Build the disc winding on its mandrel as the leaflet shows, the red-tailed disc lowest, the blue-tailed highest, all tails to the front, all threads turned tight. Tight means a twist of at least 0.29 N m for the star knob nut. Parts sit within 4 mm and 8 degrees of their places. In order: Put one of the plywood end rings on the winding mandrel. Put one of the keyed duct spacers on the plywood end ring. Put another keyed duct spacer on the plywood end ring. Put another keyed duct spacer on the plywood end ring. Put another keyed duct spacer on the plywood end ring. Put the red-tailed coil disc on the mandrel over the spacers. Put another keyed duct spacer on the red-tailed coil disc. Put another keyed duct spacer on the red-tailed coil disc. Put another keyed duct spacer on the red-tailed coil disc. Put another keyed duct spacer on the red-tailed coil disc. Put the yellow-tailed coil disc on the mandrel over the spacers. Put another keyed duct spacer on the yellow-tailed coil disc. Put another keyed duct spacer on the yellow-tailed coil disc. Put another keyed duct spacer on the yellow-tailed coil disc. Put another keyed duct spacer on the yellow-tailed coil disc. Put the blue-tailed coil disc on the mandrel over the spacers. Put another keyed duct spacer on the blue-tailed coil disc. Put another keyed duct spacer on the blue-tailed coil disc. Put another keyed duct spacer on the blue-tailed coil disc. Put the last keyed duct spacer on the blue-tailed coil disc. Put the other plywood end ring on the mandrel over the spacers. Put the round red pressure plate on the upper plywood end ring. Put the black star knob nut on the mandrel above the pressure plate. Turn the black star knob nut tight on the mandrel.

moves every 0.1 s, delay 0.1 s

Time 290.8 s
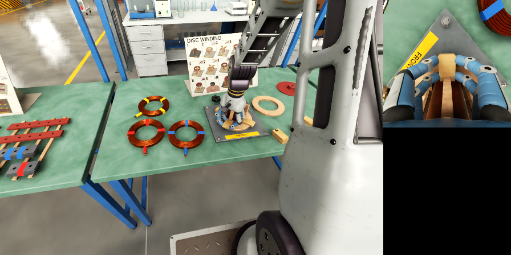C546 R540621373499600500418499557026t519479646i518521646m482521646r482479646e542485313

Rm500501500
R500500500i500501500
R500499500t500499500m500501500r500500499
Rt500497500i500502500m500503500r500498500
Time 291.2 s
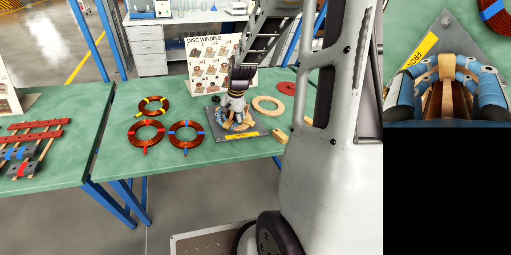C546 R540621373499600500418499557030t519477646i518523646m482523646r482477646e542485313

R500499500t500492500i500508500m500508500r500492500
Rt500489500i500511500m500511500r500489500
Rt500488500i500512500m500512500r500488500
Rt500489500i500512500m500512500r500488500
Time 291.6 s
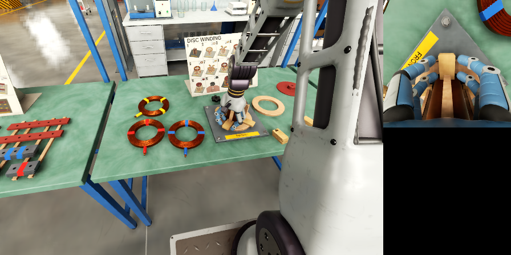C546 R540621373499600500418499557047t519468646i518531647m482531647r482469646e542485313

Rt500491500i500510500m500510500r500490500
hold
R498495498t500500501i500501500m500501500r500499500
R495483493t500498500i500503500m500503500r500497500
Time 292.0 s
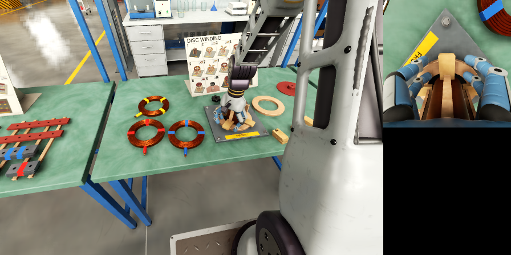C546 R540620373499600500418499557068t519458646i518542647m482542647r482458646e542485313

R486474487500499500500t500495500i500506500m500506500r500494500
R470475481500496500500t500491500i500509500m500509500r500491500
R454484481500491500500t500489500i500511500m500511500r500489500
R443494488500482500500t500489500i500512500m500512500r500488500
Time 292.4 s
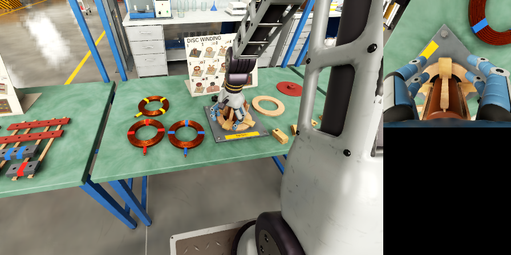C546 R531612367499600500416499554080t519452647i518548647m482548647r482452646e538479303

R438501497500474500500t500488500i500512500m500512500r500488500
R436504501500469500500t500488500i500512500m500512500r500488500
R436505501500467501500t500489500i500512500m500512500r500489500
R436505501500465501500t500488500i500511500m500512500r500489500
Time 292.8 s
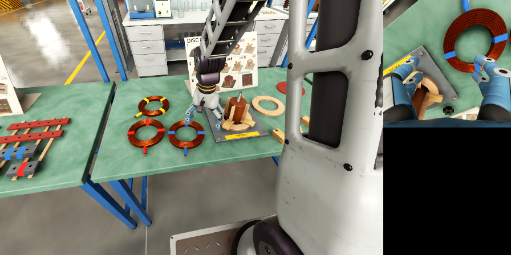C546 R506612365500600500402500520110t519437647i518563647m482563647r482437647e526482304

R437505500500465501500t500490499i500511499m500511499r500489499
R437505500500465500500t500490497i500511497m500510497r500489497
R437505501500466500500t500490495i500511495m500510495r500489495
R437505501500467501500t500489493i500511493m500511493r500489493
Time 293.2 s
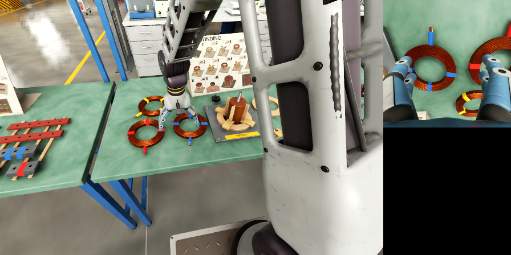C546 R480614365500600500405500470126t519424645i518577645m482576645r482424645e512487307

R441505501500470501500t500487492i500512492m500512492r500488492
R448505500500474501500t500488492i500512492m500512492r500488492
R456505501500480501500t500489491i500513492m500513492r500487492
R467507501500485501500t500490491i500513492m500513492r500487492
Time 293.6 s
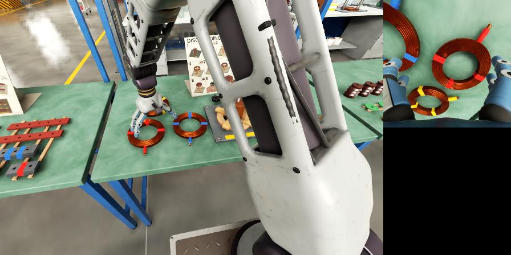C546 R457616365500600500424500434126t519408636i518590637m482590637r482410636e501494309

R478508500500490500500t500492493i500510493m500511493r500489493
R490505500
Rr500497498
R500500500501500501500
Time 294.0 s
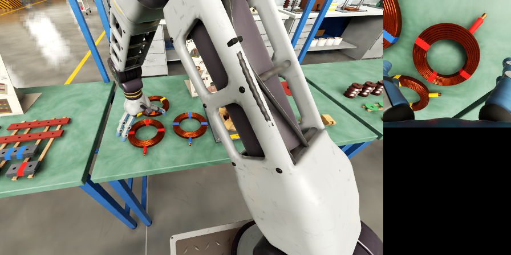C546 R449618365500600500433500426126t519399628i518601629m482602629r482398629e497496310

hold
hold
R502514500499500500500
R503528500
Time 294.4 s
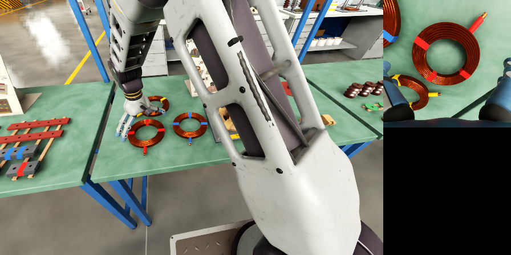C546 R449618365499600501433500426126t519399627i518601629m482603629r482397628e497497310

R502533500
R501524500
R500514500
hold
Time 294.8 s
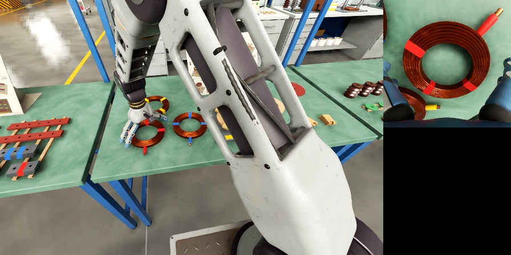C546 R450630365500600500433499426126t519399627i518601629m482603629r482397628e494502314

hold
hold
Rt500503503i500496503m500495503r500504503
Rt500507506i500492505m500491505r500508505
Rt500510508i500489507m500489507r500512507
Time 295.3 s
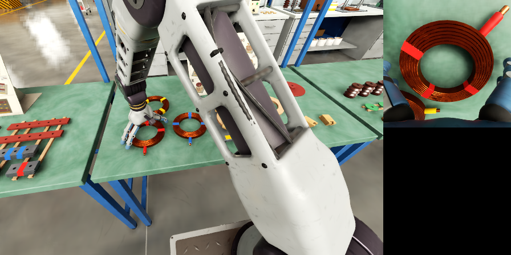C546 R450630365500600500433499426126t519402630i518598631m482598632r482401631e494502314

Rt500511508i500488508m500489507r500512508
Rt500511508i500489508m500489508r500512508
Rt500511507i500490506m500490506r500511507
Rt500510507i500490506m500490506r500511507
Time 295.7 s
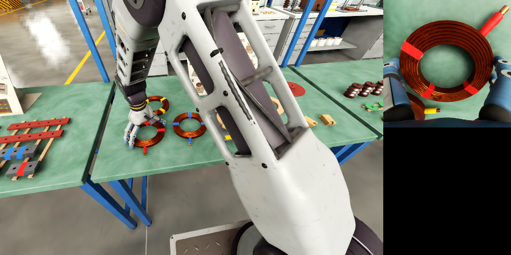C546 R450630365499600500433500426126t519414639i518586640m482587639r482413639e494502314

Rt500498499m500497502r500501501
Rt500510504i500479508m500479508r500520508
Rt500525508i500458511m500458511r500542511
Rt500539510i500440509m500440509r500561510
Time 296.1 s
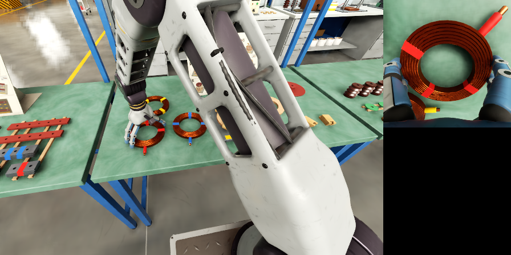C546 R450630365499600500433499426126t519417641i518582641m482582641r482416640e494502314

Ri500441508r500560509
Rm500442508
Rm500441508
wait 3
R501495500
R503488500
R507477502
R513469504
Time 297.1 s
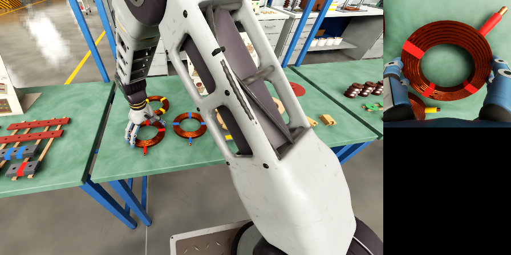C546 R451628365500600499433499426126t520417641i518582642m482582641r482417641e496500313

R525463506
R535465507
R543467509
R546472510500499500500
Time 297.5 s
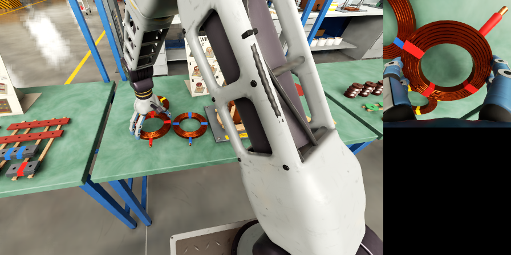C546 R462615368499600500433499426126t520417641i518582642m482582641r482417641e506491309

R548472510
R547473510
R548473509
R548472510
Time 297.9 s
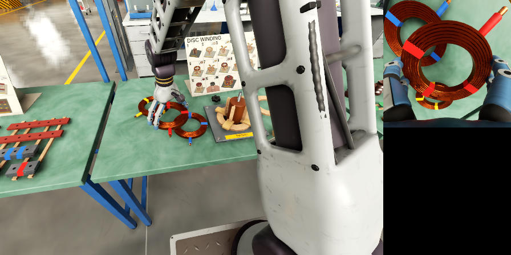C546 R481606372499600500434499425126t520417641i518582642m482582641r482417641e518485306

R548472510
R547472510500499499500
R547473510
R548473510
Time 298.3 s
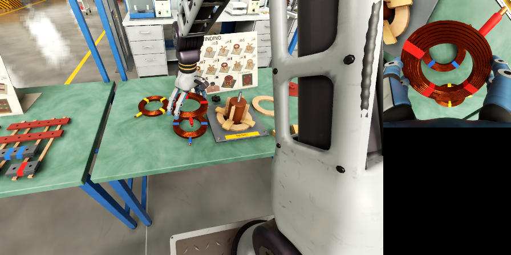C546 R501596376499600500434499424126t520417641i518582642m482582641r482417641e529480302

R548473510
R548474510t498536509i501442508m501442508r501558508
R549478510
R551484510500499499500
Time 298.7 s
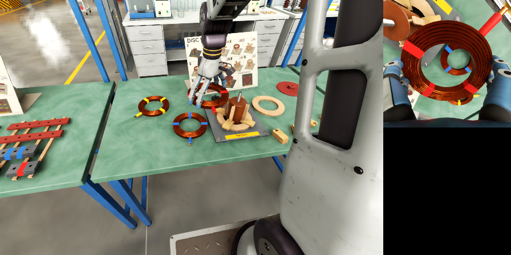C546 R521587380499600500435499424126t519417641i518582642m482582641r482417641e537478299

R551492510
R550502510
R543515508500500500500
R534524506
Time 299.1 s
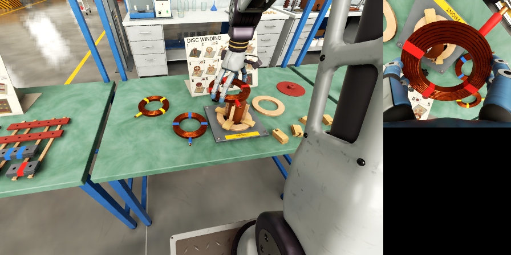C546 R541587384499600500435500424126t519417641i518582642m482582641r482417641e544479302

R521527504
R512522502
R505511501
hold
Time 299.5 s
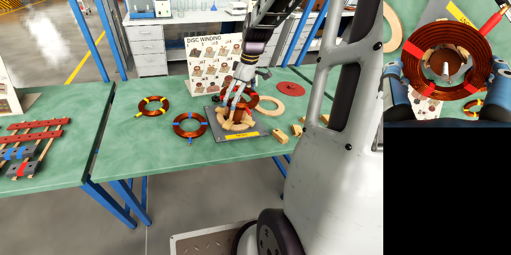C546 R550598386499600500435499424126t519417641i518582642m482582641r482417641e547482308

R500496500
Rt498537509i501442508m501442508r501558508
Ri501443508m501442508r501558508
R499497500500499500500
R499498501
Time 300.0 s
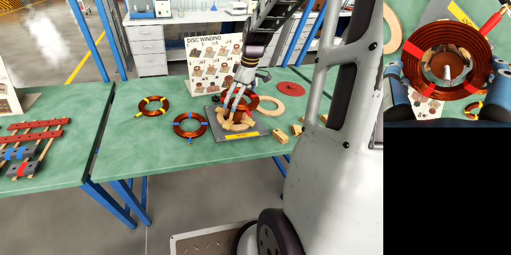C546 R550599386499600500436500423126t519417641i518582641m482582641r482417641e547482308

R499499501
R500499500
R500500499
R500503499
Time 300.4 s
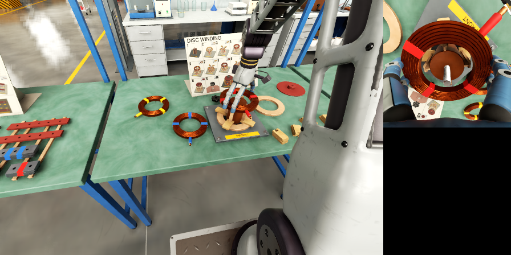C546 R550600386499600500436500423126t519417641i518582641m482582641r482417641e547483309

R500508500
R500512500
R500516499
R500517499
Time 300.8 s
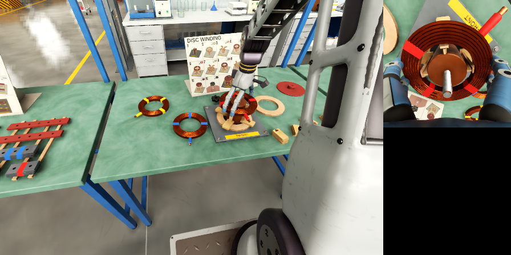C546 R550606386499600500436500423126t519417641i518582641m482582641r482417641e547485312

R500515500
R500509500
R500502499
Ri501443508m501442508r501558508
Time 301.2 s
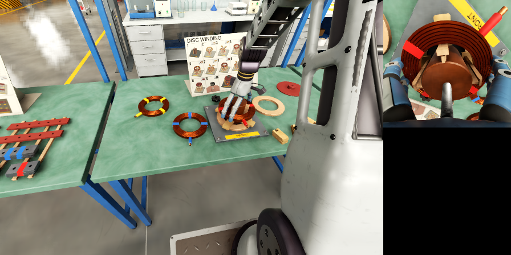C546 R550612386499600500436500423126t519417641i518582641m482582641r482417641e547487316

Ri501443508m501441508r501558508
Ri501443508m501441508r501558508
R500500500t499528508i501457510m501456510r501544510
Rt500509504i500486506m500486506r500514506
Rt500499500i500501500m500501500r500499500
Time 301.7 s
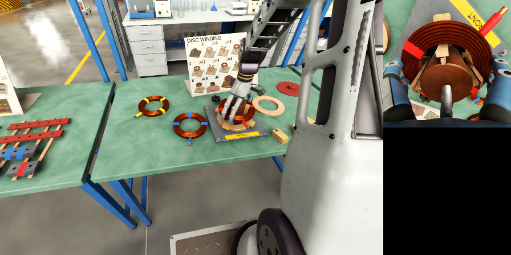C546 R550613386499600500436500423126t519417641i518582641m482583641r482417641e547487316

Rt500499500
Rt500498498i500503498m500503498r500498498
R499500499t500495496i500506496m500506496r500494496
Rt499493495i500509494m500509494r500491494
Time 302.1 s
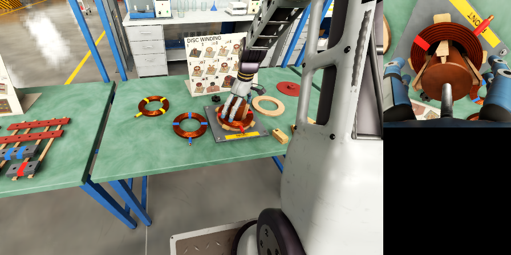C546 R550612386499600500436500423126t519415639i518583641m482584640r482416640e547487316

R500499500t499491493i500511492m500512492r500488492
R500498500t499492494i500510493m500511493r500489493
R500492500t500495496i500506496m500506496r500494496
R500488500m500502499r500498499
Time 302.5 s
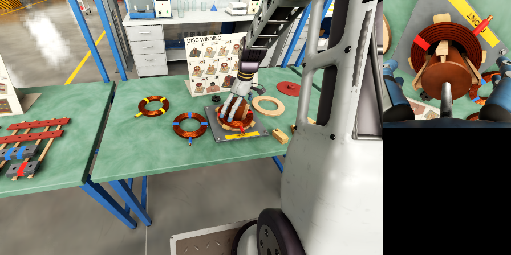C546 R549611386499600500436500423126t518406632i518594633m482596633r482404632e547487315

R500490500r500501501
hold
hold
hold
R501485500t500503503i500496502m500497501r500503501
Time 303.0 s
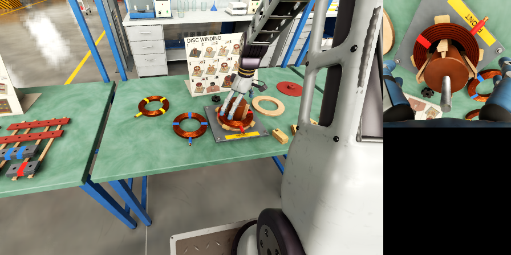C546 R549608386499600500436500423126t518405632i518595633m482596633r482404633e547486314

R503470498500501500500t500507506i500493505m500493504r500506504
R515465490500504500500t500510508i500490507m500491506r500509506
R529474482499508500500t500511508i500489508m500489507r500511507
R542491473499512500500t500511507i500488508m500488508r500511507
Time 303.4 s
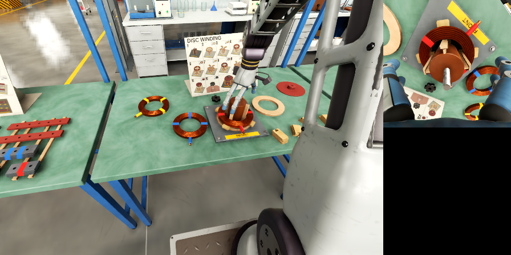C546 R553598384499600500433500426126t518413638i518588638m482589637r482411637e549481305

R547508469500513500500t500511507i500488507m500488508r500511507
R549521466500513500500t500510505i500488505m500489506r500511506
R549524467500513499500t500508503i500488503m500489504r500511504
R548526468499514499500t500507501i500489501m500489502r500512502
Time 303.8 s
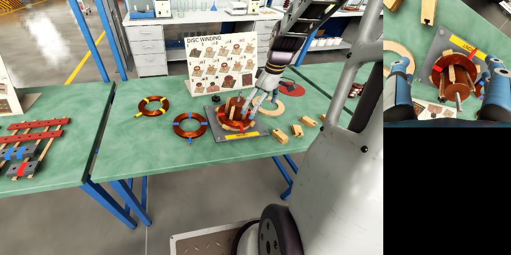C546 R572601371499600500421499439126t518426646i518574646m482576646r482424645e557479300

R547525469499513499500t500505500i500490501m500490501r500510501
R542524472500511499500t500504500i500491500m500490500r500509500
R536521476500509499500t500505500i500490500m500490500r500509500
R526519482500507500500t500507500i500489500m500490500r500510500
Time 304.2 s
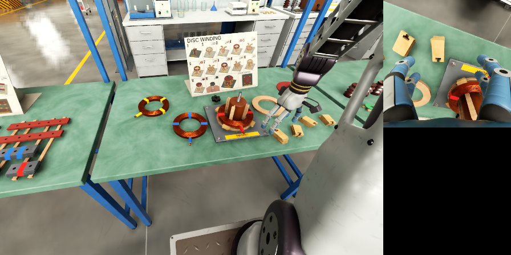C546 R591612359499600500411500454112t518433647i518561647m482562647r482437647e566481300

R518516487500505500500t500509500i500489500m500489500r500511500
R509510493t500509500i500489500m500489500r500512500
Rt500509500i500488500m500489500r500512500
Rt500508500i500488500m500489500r500512500
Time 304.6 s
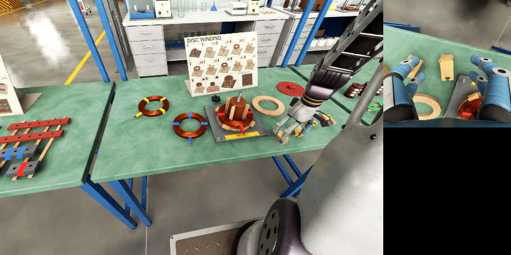C546 R597617354499600500409499459089t518443647i518548647m482549647r482450647e569482301

Rt500508500i500488500m500489500r500511500
Rt500509500i500489500m500489500r500512500
Rt500509500i500495500m500495500r500505500
Rt500510500i500496500m500495500r500505500
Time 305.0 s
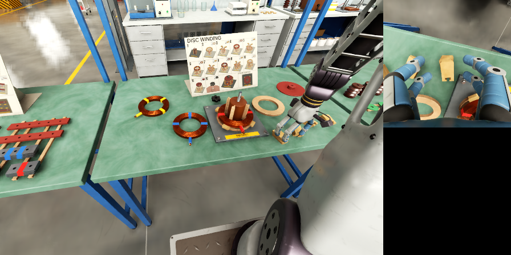C546 R597617354499600500409499459065t518454647i518535647m482537647r482464647e569482301

Rt500509500m500496500r500504500
hold
Rt500507498i500487497m500487497r500513497
Rt500501500i500499500m500499500r500501500
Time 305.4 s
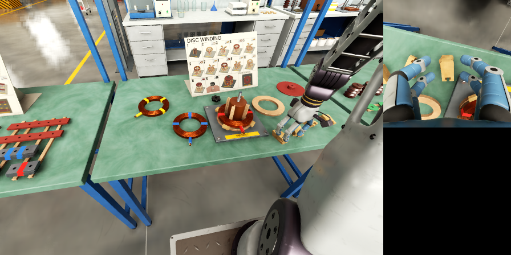C546 R597617355499600500409500459052t518464647i518532647m482533647r482468647e569482301

Rt500503500m500501500
Ri500506501
R500501500
R501511499500499500500
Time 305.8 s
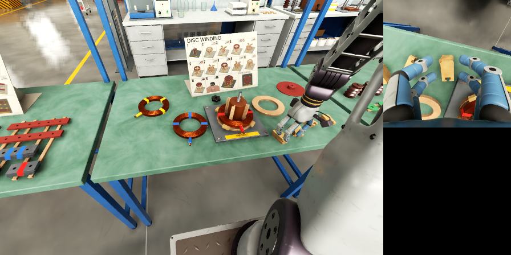C546 R597617355499600500409500459048t518467647i518531647m482531647r482469647e569482301

R502523497499497500500
R502527497
R500522498
R500513500
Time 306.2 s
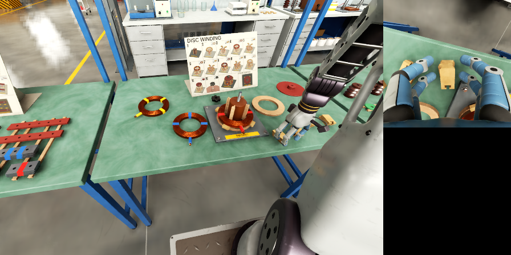C546 R598625354499600499410499457048t518468647i518532647m482532647r482469647e573486307

R500505500
hold
hold
Rt500502500i500499500m500499500r500502500
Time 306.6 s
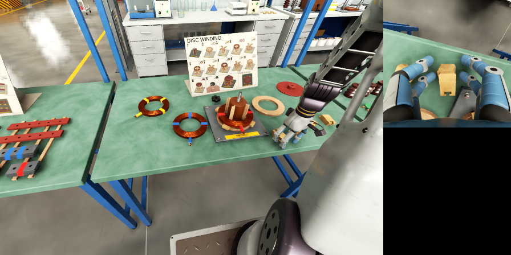C546 R598627354499600499410499457048t518468647i518532647m482531647r482469647e573487308

R500501500t500505500i500495500m500495500r500505500
Rt500508500i500492500m500492500r500508500
R500500500t500510500i500489500m500489500r500511500
Rt500502500i500499500m500498500r500502500
Rt500505498i500493498m500493498r500507498
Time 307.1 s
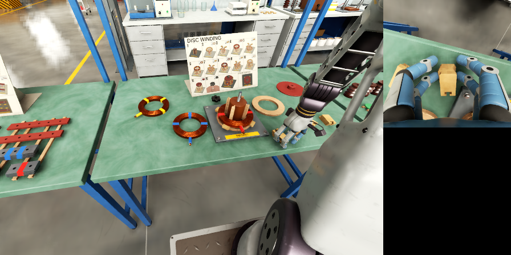C546 R598628354500600499410499457030t518477647i518523647m482523647r482477647e573487308

Rt500505498i500493498m500492497r500507497
Ri500492498m500491498r500509498
Rt500504499i500495499
hold
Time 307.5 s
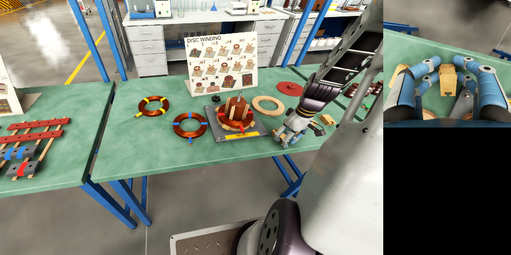C546 R598628354499600499410499457018t518482645i518517645m482522646r482478646e573487308

R499499499t500501500
R498499495501499500500
R496500489
R495500486
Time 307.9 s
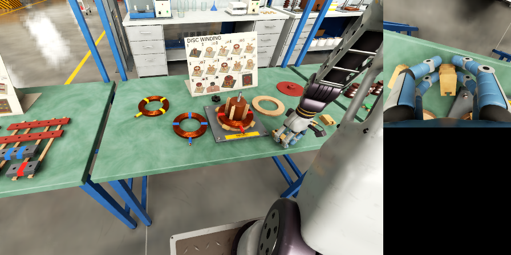C546 R597627352500600500410500456017t518483645i518516644m482522646r482478646e573486307

R495499487
R497499492
hold
hold
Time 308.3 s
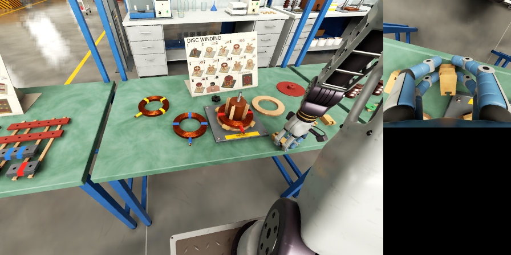C546 R596627348500600500410500456017t518483645i518516644m482522646r482478646e572485305

R500500500
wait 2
Rt500499500m500493498r500507498
R500501500t500492502i500508502m500501500r500499500
Rt500479503i500522503m500516501r500484501
R500500500t500471501i500531502m500526500r500475500
